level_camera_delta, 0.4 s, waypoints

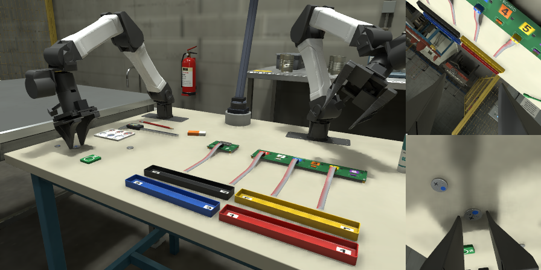R -373 291 803, 28 95 -17, 50 0 87, 35. L 333 169 685, -68 48 -55, 73 49 -48, 75. Camera 304, 0 31 95, 100 -1 0

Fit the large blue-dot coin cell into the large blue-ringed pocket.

R501500501501500500487 L500500500
